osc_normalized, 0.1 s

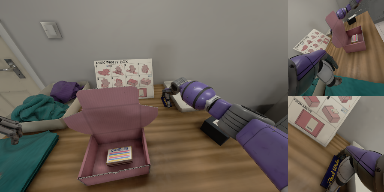R 724 -245 13, 1 0 -100, 100 0 1, 96, tips 15 -16 122, 21 107 123, 4 107 124, -12 106 122. L 394 395 171, 0 0 -100, -59 81 0, 30, tips 15 -24 125, 21 -70 125, 4 -69 126, -12 -70 122. Base. Camera 191 -11 463, 80 -11 -59, -13 -99 0

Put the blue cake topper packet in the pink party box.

[0.000, 0.000, 0.000, 0.000, 0.000, 0.000, -0.91, 0.000, 0.044, 0.009, 0.000, -0.025, 0.010, 0.000, -0.010, 0.003, 0.000, 0.000, 0.000, 0.000, 0.000, 0.000, 0.000, 0.000, 0.000, 0.37, 0.000, 0.000, 0.000, 0.000, 0.000, 0.000, 0.000, 0.000, 0.000, 0.000, 0.000, 0.000, 0.000, 0.000, 0.000]
